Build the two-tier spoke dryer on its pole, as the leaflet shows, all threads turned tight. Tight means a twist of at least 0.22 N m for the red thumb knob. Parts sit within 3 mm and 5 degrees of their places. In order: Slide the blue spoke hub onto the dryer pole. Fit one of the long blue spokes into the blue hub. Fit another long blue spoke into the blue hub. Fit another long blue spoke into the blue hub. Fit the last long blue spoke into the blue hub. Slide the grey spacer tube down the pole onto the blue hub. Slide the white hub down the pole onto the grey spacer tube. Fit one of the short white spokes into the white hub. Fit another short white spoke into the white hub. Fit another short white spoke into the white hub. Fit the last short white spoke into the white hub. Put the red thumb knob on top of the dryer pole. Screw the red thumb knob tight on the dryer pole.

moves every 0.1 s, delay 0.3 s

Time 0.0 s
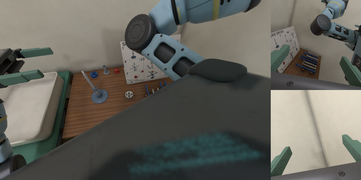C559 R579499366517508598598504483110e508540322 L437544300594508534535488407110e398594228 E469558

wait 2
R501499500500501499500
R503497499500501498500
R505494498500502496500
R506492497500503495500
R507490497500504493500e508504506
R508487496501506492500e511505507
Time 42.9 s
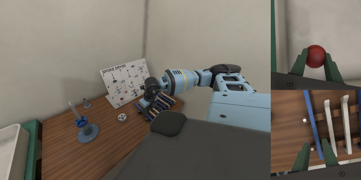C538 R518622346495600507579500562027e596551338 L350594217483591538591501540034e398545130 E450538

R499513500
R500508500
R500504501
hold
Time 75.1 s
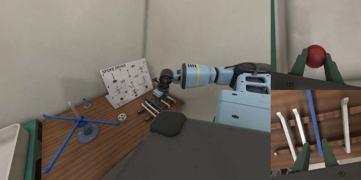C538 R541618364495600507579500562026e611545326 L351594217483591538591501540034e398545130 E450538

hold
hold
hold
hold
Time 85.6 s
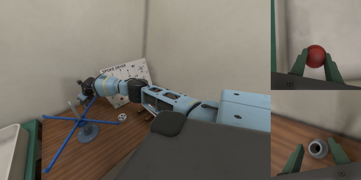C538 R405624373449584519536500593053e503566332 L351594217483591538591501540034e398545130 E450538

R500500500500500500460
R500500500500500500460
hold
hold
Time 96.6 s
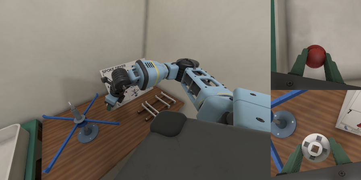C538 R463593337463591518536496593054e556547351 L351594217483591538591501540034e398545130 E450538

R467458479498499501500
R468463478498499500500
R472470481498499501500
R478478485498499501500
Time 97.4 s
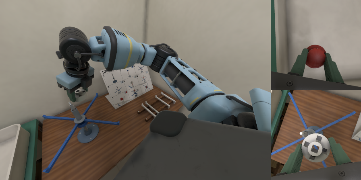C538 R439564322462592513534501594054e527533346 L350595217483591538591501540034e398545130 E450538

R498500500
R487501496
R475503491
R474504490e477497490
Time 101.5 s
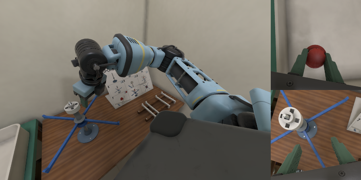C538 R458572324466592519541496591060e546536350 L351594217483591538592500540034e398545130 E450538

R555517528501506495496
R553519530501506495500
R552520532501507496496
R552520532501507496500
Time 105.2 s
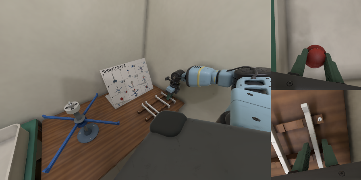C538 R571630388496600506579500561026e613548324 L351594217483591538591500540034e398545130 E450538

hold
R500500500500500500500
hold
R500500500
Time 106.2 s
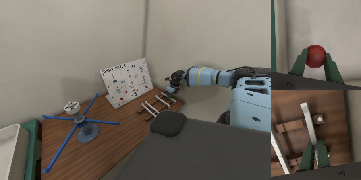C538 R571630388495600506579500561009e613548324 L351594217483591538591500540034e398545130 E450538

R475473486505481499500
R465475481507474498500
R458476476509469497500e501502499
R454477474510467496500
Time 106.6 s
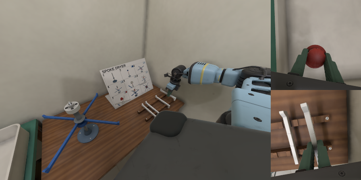C538 R565617384495599510568496574009e616547321 L351594217483591538591501540034e398545130 E450538

R453478474511466495500
R453478473510465494500
R452478473509465494500
R452479473507466493500
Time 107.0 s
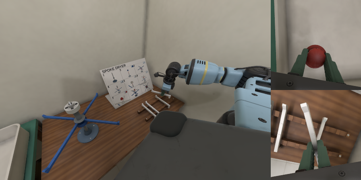C538 R545607373493597522524480595009e615547322 L351594217483591538591501540034e398545130 E450538

R451480472505466493500
R451480471503465494500
R451480470502465494500
R451480470502465494500e458495527
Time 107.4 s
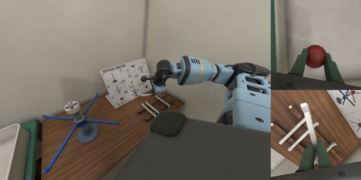C538 R527599363490595529478470593009e608546329 L351594217483591538591501540034e398545130 E450538

R450480470502465494500e453492526
R451481470502465494500e450489523
R452481469501465493500e446489519
R452479469499466492500
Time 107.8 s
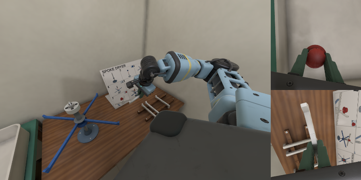C538 R505590350484595526431471566009e592547341 L350594217483591538591501540034e398546130 E450538

R453480469498466490500
R454481468496466488500
R455480467495466488500
R456481467494466490500e437486494
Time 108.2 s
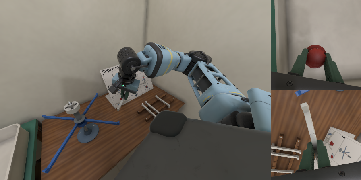C538 R481580334485598516403483515009e561539350 L351594217483591538591501540034e398545130 E450538

R457481468493467491500e440486488 Le500498500
R458481470492468492500e445487484
R465485474493473494500e456486483
R474488481494480497500e469486485
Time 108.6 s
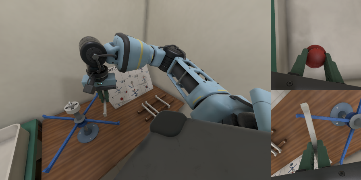C538 R461572320497600502406498465009e532534347 L350594217483591538591501540034e398545130 E450538

R487494490497489499500e485493492
Re497497498
R500500501500500500500
hold
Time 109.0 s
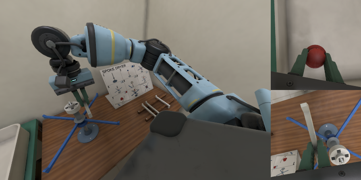C538 R450566311504600494421499439009e519529342 L351594217483591538591500540034e398545130 E450538

hold
R490502489
R481504480
R480505479
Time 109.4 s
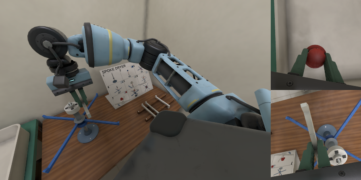C538 R450567311504600494421499438009e517529341 L350594217483591538591501540034e398545130 E450538

R485506485
R493507493
R498508499
R499508501
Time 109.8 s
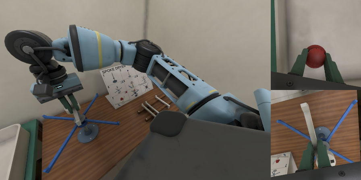C538 R443569304504600494421500438009e511529338 L350595217483591538591500540034e398545130 E450538

R499508501
R499507501
R500506501
hold
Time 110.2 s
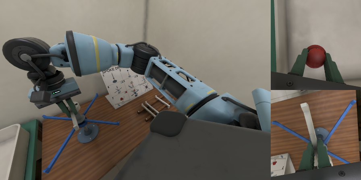C538 R441573303504600494421499438009e508531337 L350594217483591538591501540034e398545130 E450538

R500501500
hold
hold
R500504500
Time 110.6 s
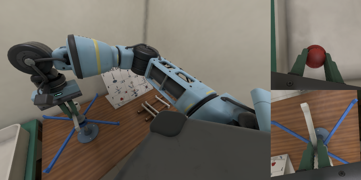C538 R441574304504600494421499438009e508532337 L350594217483591538591500540034e398545130 E450538

R500507500
R500507500
R500505500500500500517
R500503500
hold
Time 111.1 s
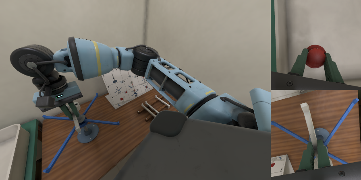C538 R441576304504600494421499438009e508533337 L350594217483591538591500540034e398545130 E450538

hold
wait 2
R502492501501501501500
R506484503501503502500
R514479509503510504500
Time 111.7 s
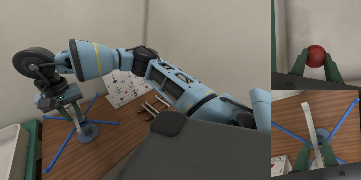C538 R441577304504600494421499438026e508534337 L350594217483591538591500540034e398545130 E450538

R524478517506517506500
R536479524508525510500e548483517
R545482529509530513500
R549486531508533515500
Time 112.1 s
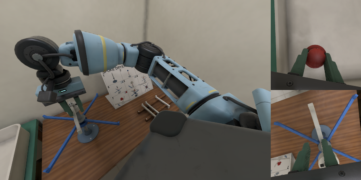C538 R446570306499600497415498447026e513531339 L350594217483591538592500540034e398545130 E450538

R549489532506534515500
R549498532502535513500
R549508531499536511500
R550518531497537508500e561517498
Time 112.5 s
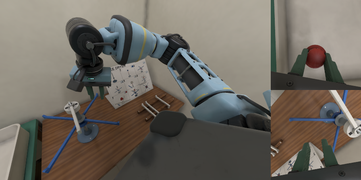C538 R468562321480597516402480495026e544526348 L351594217483591538592500540034e398545130 E450538

R550525530496537506500
R550528529496537506500
R550529530496537506500
R550528530497537507500
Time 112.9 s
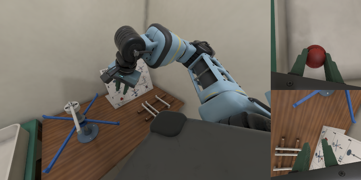C538 R490569334478594525418468548026e572534347 L351594217483591538592500540034e398545130 E450538

R550528530497537508500
R548529529497537509500
R547531528496536510500
R545533528495536512500e542515463 Le501500500
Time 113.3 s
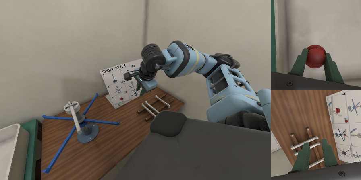C538 R512581348484594530460465585026e596544338 L351594217483591538592500540034e398545130 E450538

R544535528494535514500e537513461
R542536527493534515500e531513462
R542537527493534515500
R540536527492534515500
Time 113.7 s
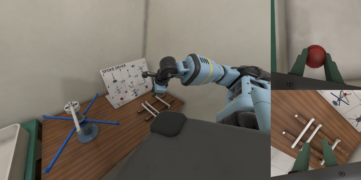C538 R530594358485594532510469595026e611549326 L351594217483591538591500540034e398545130 E450538

R538534525492532514500
R532528520493526511500e509507484
R524521515495520508500e505508490
R512511508497511505500
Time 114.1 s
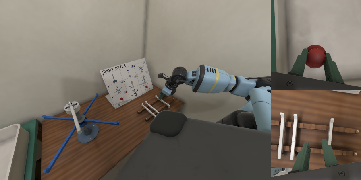C538 R550612372479593530566491575026e623553310 L351594217483591538591500540034e398545130 E450538

R504503503
hold
hold
R499507500
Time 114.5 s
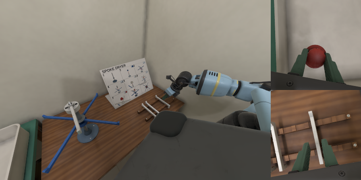C538 R557618376476593529579501561026e625555307 L351594217483591538591500540034e398545130 E450538

R498513501
R499515502
R499515502
R499516502
R499517501
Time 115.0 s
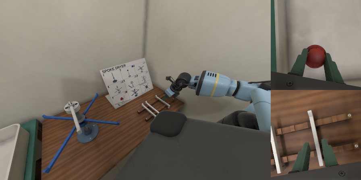C538 R556620376477593529579500562026e624555308 L351594217483591538591500540034e398545130 E450538

R499514501e497503504
R499508501
R500503501501500500500
R500501500
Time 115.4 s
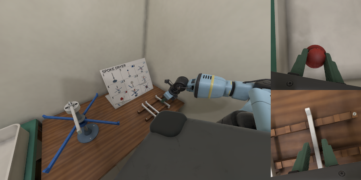C538 R556628377477593529579500562026e622555311 L351594217483591538591500540034e398545130 E450538

hold
R500500500500500500474
R500500500
hold
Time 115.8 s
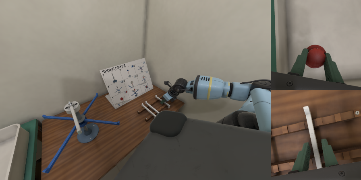C538 R556630377477593530579500562026e622555311 L351594217483591538591500540034e398545130 E450538

hold
hold
hold
R500492500
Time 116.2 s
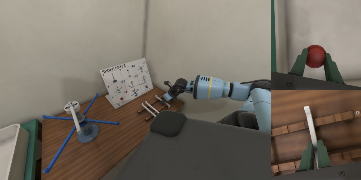C538 R556630377477593530579500562009e622555311 L351594217483591538591500540034e398545130 E450538

R499483499
R493476498
R485473496500500499500
R473472493e493500511
R462473490501501499500
R455475487502501499500
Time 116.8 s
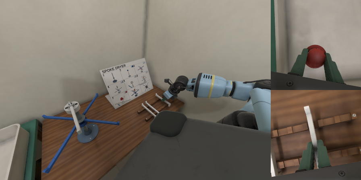C538 R554623377477592530579500562009e623555310 L351594217483591538591501540034e398545130 E450538

R451477486502500498500
R449477486
R448476486501501499500
R449476486
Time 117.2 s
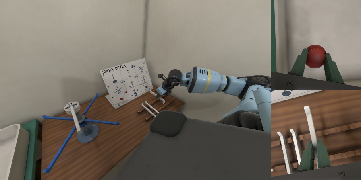C538 R536611372479592532579497561009e615552322 L350594217483591538591501540034e398545130 E450538

R449477485
R448477485
R448477485
R448477485500500501500e450480522 Le499500500
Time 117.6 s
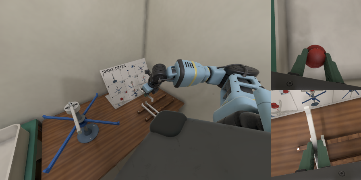C538 R514600365480592533580495560009e598547337 L350594217483591538591501540034e398545130 E450538

R448478485499500502500e449479517
R448477485e448480513
R448477485e448481509
R448477485499499501500e446481504
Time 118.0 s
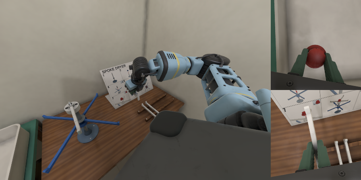C538 R493591359480592533580496560009e581541345 L351594217483591538591501540034e398545130 E450538

R448477485e448481500
R448477486
R448478486499499501500
R449479486
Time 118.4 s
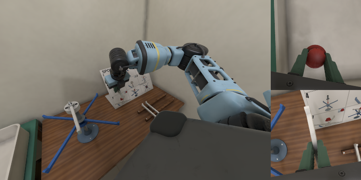C538 R468580352478593531579498561009e552530349 L351594217483591538591500540034e398545130 E450538

R452480487
R460483489500500501500
R470487492499499501500
R484492496
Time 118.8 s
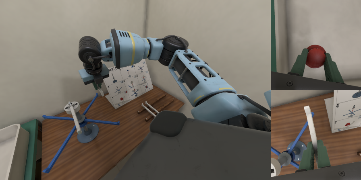C538 R445570346478593529579500562009e530525345 L351594217483591538591501540034e398545130 E450538

R496497499500500501500
hold
hold
hold
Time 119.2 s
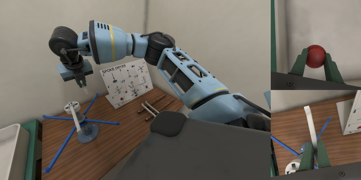C538 R434566343477593528578501562009e522523342 L351594217483591538592500540034e398545130 E450538

hold
R486502492
R472504485e472496486
R467505481
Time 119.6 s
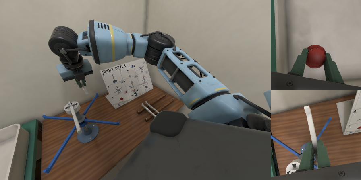C538 R434566343476593529578501562009e522523342 L351594217483591538591500540034e398545130 E450538

R469504482
R477505487
R485505492
R493506495
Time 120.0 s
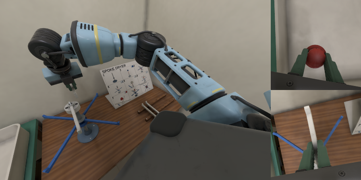C538 R422567336477593529579501562009e510522335 L351594217483591538591500540034e398545130 E450538

R499508497
R501509498
R501508499
R501506500
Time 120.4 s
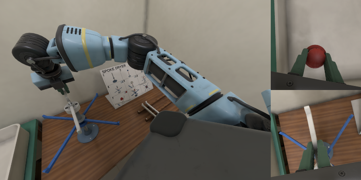C538 R418570333476593529578501562009e506524333 L351594217483591538591500540034e398545130 E450538

R500506500
hold
hold
hold
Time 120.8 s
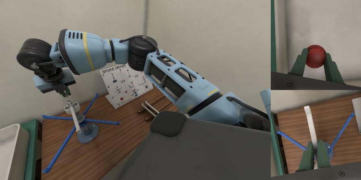C538 R418573333476593529579501562009e506525333 L351594217483591538591500540034e398545130 E450538

R500503499
R500507500
R500509500
R500506500500500500517
hold
